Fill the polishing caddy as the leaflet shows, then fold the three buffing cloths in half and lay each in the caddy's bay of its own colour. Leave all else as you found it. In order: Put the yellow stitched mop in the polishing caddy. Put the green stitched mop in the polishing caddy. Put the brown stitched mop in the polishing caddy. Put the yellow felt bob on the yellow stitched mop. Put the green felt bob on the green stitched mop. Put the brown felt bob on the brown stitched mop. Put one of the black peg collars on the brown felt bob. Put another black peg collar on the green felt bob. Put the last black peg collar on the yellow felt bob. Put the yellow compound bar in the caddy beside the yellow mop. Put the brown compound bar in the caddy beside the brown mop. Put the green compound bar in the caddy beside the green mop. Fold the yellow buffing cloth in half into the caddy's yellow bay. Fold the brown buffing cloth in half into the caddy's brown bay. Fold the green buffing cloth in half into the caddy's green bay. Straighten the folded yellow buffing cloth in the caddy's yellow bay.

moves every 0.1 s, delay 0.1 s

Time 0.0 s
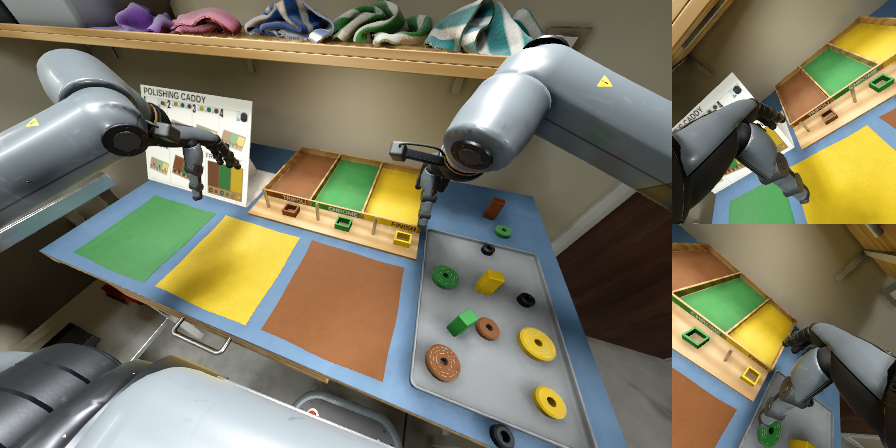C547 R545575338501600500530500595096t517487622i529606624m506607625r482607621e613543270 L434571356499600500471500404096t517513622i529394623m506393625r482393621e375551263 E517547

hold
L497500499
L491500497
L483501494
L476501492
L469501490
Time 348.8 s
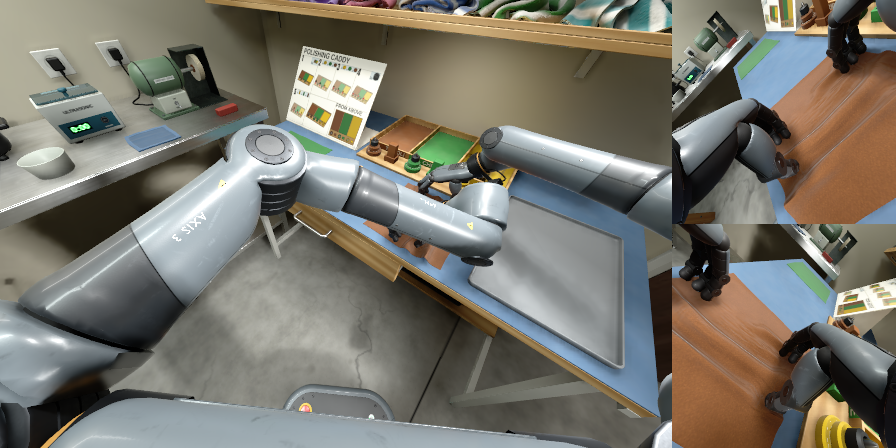C548 R576616379500600500416500554058t517508623i527583625m506583624r484582621e612547284 L547615346499600502566502425034t517480624i526430624m506430624r486435621e478543314 E505549

Rt500505501 Li500501500m500501500r500501500
Rm500502502
Ri500496500
Ri500498500m500501501 Li500502500r500501500
R501505500i500502500
Ri500503500 Lm500501500
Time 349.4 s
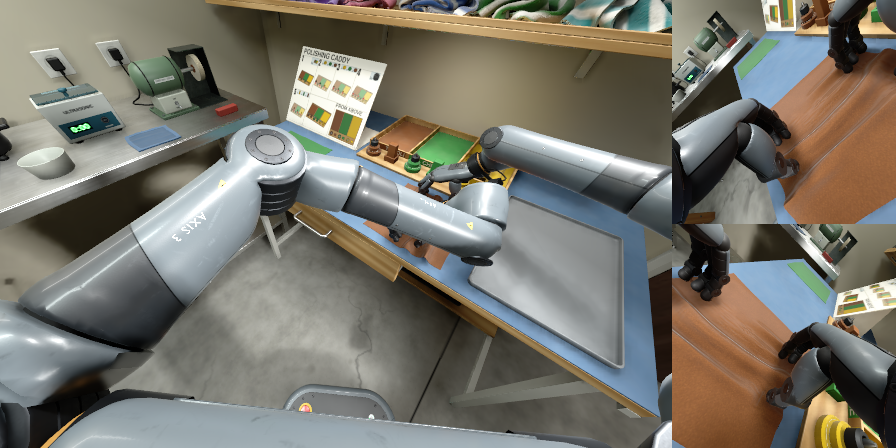C548 R577616379500600500416500554053t517512624i527580625m506583625r484582621e612547284 L547615346499600502566502425033t517480624i526430624m506431624r486437621e478543314 E505549

Rt500503499i500497500m500497500r500497500 L500504500t499499500
Rt500508500i499490500m500491500r501492500 Lt499501500i500499501m500498501r500496500
Rt500511500i499488500m500487500r501488500 Lt499504500i501494501m500493501r499489500
Rt500511500i499488500m500498500r501488500 Lt500506500i501491500m500490500r499486500
Rt500511500i499494500m500502499r501494500 L500504500i501490500m500490500r499489500
Rt500506499i500497499m500495499r500495500 Lt500506500i501489500m500492500r499493500
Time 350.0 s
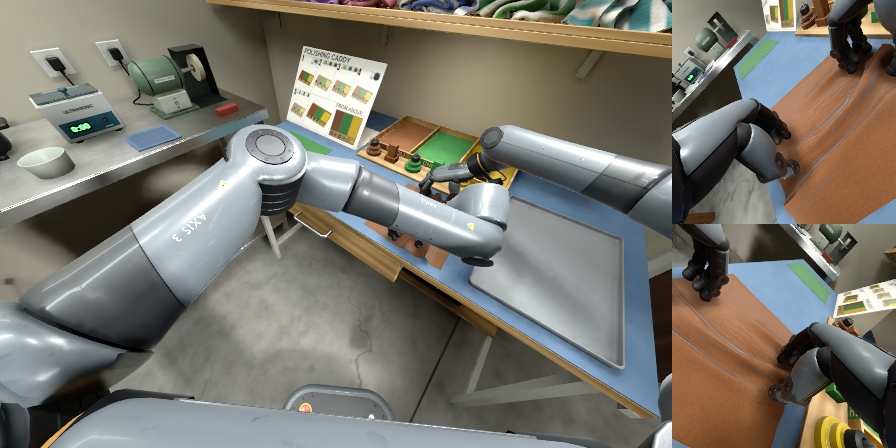C548 R577616379500600500416500554036t517520624i525567625m506579625r485570621e612547284 L547615346499600503566503425039t517481624i526427625m506424624r485425621e478543314 E505549

Rt502520495i499490497m500488498r500496500 Lt499507500i501492500m500495500
Rt503533488i499482494m500484497 Lt499508500m500496500
Rt504536485i498481493m500486496r500497500 Lt499509500m500497500
Rt503523489i499486494m500488497r500496500 Lt499509500
Rt503516493i499488496m500493499r500495500 Lt500509500i500498500m500499500
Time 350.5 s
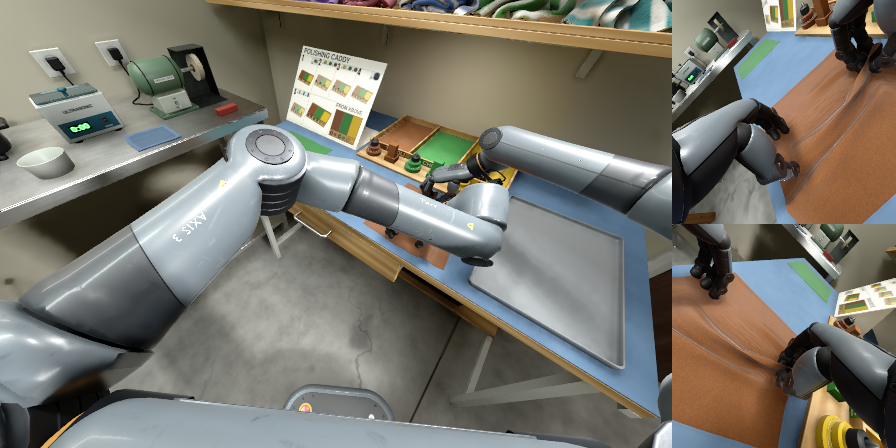C548 R577616379501600500416501554001t517543618i524556622m506564621r486565621e612547284 L547615346499600502566503425048t517484623i527419625m506419624r485420621e478543314 E505549

Rt504518492i499485495m500495500r500495500 Lt500500501i500503500m500504500r500502500
R501502500t504519491i499483494m500494499r500495500 Lt501490500i500506500m500503500r500504500
Rt503517492i499484494m500494499r500496500 Lt502477496i499512498m500506499
Rt503513495i499486496m500496500r500496499 Lt503468492i499517497m500508499r500503500
Rt503514494i499486495m500496499 Lt503471492i499516497m500509499r500504500
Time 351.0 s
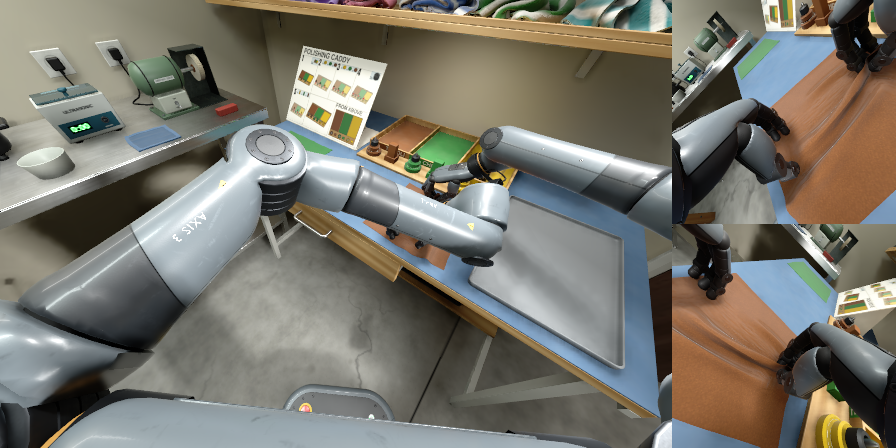C548 R577616379500600500416500554000t516543619i524556623m506560622r487557621e612547284 L547615346499600502566503425032t517473622i526426624m506423624r485424621e478543314 E505549

R501503499500500500500t503517493i499484494m500495499r500497500 Lt501487496m500508499r501507500
Rt504522490i499482492m500493498r500497500 Lt499500501i500503500r501507500
Rt505525488i498480491m500492497 Lt499509504i500497501m500504500r500504500
R501504500t506525487i498479491m500491497r500498500 Lt498517506i501493503m500500501r500499500
Rt506525487i498478490 Lt498521505i501490502m500499501r500497500
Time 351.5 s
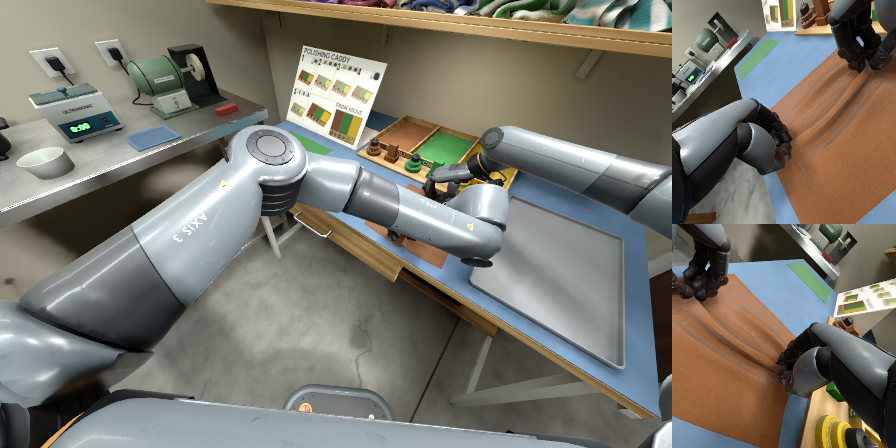C548 R577616379500600500416500554000t515544620i524555624m506558623r487553621e613547284 L547615346498600502566503425009t518459619i525437622m506430623r485431621e478543314 E505549

Rm500491496r500498500 Lt499517503i501491502m500499501
Rt507526486i498478489m500491496 Li501491501m500499501
Rt507526486m500490496r500498500 Lt499509501i501493501
Lt499508501m500499501
Li500495501
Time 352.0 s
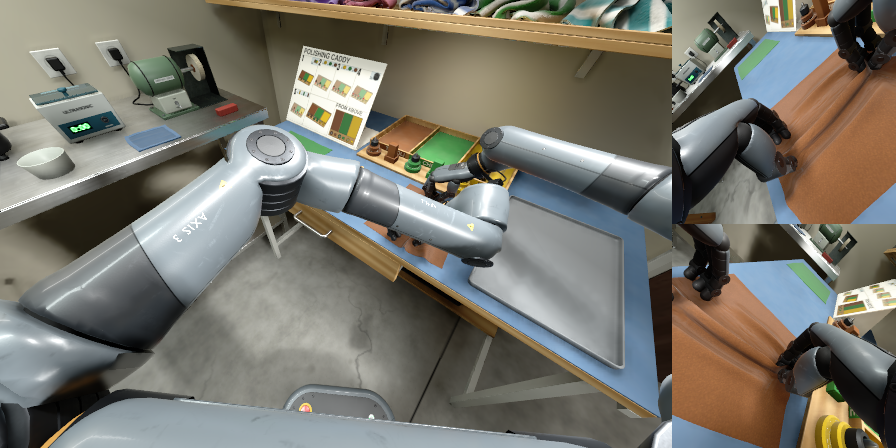C548 R576616379500600500416500554000t515544620i524554624m506558624r487551621e613547284 L547615346498600503566503425031t517476623i526429624m506428624r485429621e478543314 E505549

Rt507527486i498477490 Lt499506501
hold
Ri498477489 Lt500505501i500497501
Rt507528485i498476489m500489495r500498500
Ri498476488 Lt500501501i500501501m500501501r500501500
Rt507529484 L499504501t500494499i500503499m500502499r500505500
Ri498476488m500489495 Lt501484497i499509498m500505499r501506500
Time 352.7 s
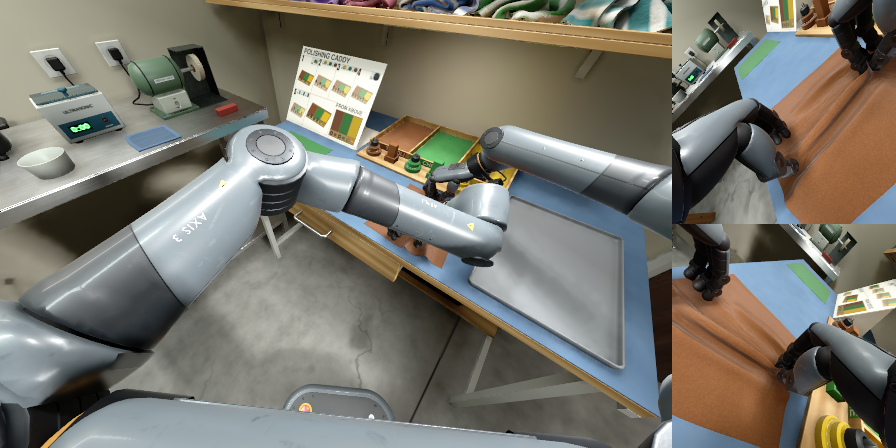C548 R576616379500600501416500554000t514544621i524553625m506557624r487549621e613547284 L547615346499600503566503425033t517479624i526428625m506429625r485430621e478543314 E505549

L499504501t502475493i499514496m500508497
Lt502473492i499513497m500508498r500503500
L499503502i499510498m500507499r500503500
Lt500495499i500504500r500504500
L500501501t500501501i500502500r500505500
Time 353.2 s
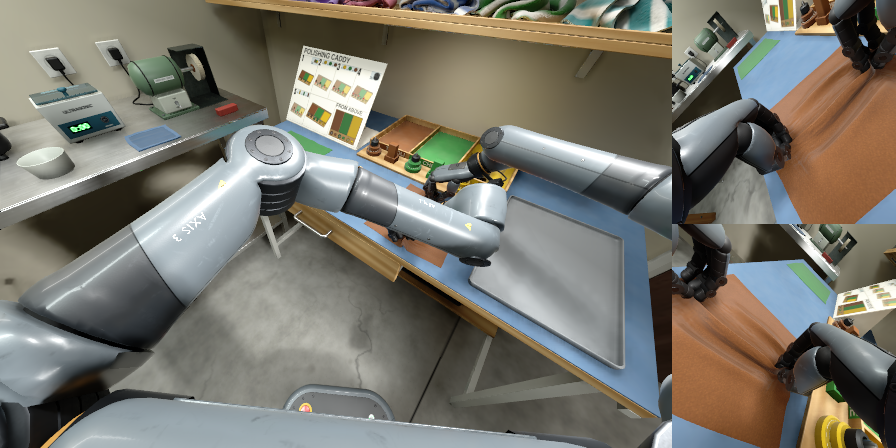C548 R576616379500600500416500554000t514544621i524553625m506557624r487549621e613547284 L547615346498600502566503425000t518454617i525442622m506438623r486437621e478543314 E505549

L500502502t500504502i500500501r500504500
Lt500506503i500499501m500501501r500504500
Lt500506503i500498501
L500502502t500506503i500496501m500499501r500500499
L499502502t499507502i500496501m500499501r500498500
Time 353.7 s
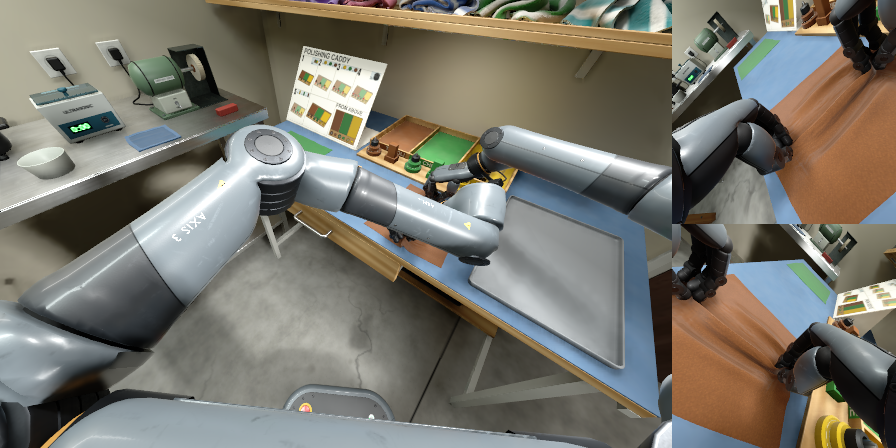C548 R576616379500600501416500554000t514544621i524553625m506557624r487549621e613547284 L547615347498600502566503425002t518461621i524443623m506440623r486442621e477543314 E505549

L499502502t499508502i500495502m500498501r500496500
L499502502t499506502i500497502m500499501r500498500
L499503502t500500501i500498501r500503500
Lt501491498i500501500m500501500
L499503502t502482493i499507497m500505498
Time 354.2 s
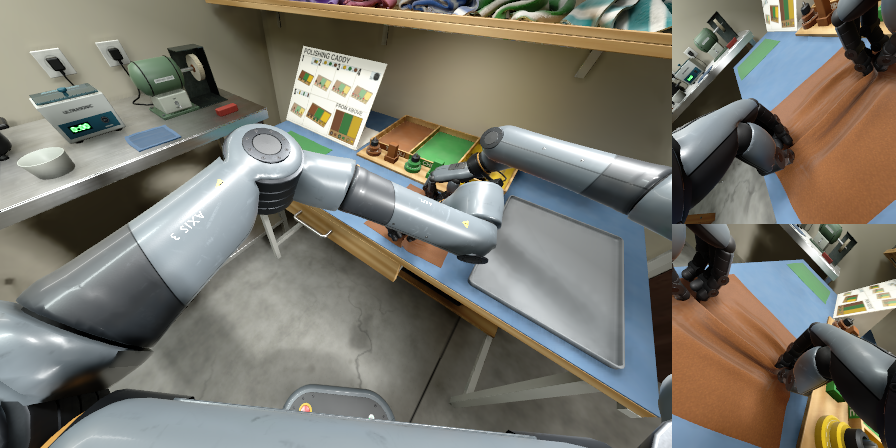C548 R576616379500600501416500554000t514544621i524553625m506557624r487549621e613547284 L546615347499600502566502425006t517463623i525441624m506440624r486442621e477543315 E505549

L498503503t503475489i499511495m500507497r500502500
Li499511496m500506498
L499502501t503482491i499512495m500505498
Lt504480489i499514494m500505498r500501500
L499502502t504479489i499515494m500506498r500502500
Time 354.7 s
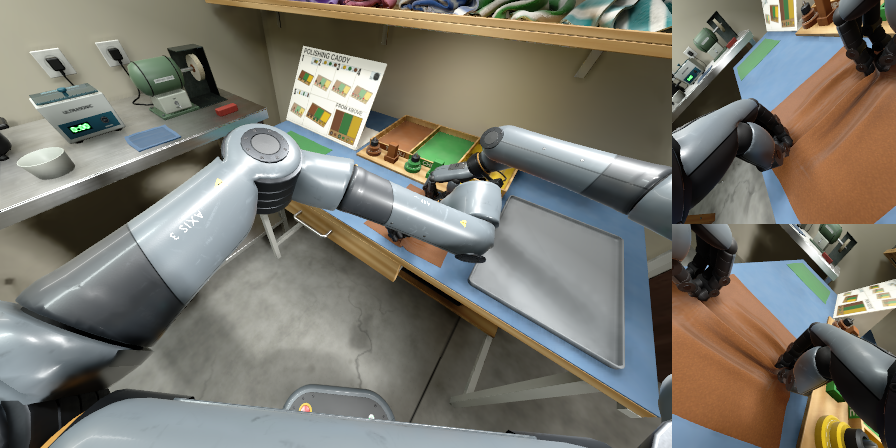C548 R576616379500600501416500554000t514544621i524553625m506557624r487549621e612547284 L545615348499600502566503425000t517451618i524444622m506445622r487444621e476543315 E505549

L499502502t505479488
L498502502t505479488i499516494m500506498r500502500
Lt505478488i499516493m500507497
Lr500501500
Lm500507497r500501500
Lt506477487i499517493r500502500
Lm500508497
Li499517492
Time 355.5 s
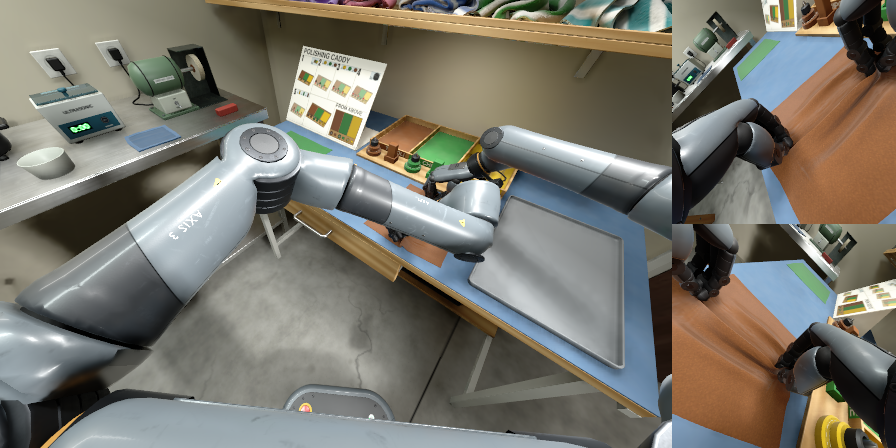C548 R576616379500600501416500554000t514544621i524553625m506557624r487549621e612547284 L545615348499600502566503425000t516451619i524446623m506446623r487448621e476543315 E505549

Lt506476486r500501500
L499499502i499517492m500508496
L499495502
L500491501500500501500t504485493i499512495m500505498r500498500
Ri498476488 L501489500t502501501i500504499m500499500r500495500
R502505499 L502492499t501519504i501492501m500490501r499492499
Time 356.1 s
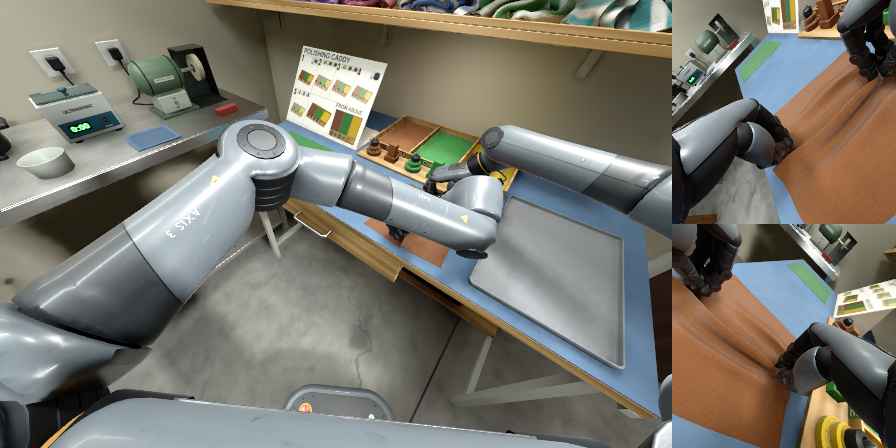C548 R576616379500600500416500554000t514544621i524553625m506557624r487549621e613547284 L545611348498600502566503425000t516452620i524444624m506446624r487446621e476542315 E505549

L502496499t501513504i500497501m500495501r500495500
Lt500516503i501493501m500492501r499492500
Lt500514501i501490500m500490500r499490500
Lt500516500i501485500m500485500r499488500
Lt500518500i502483500m500484500r499486500
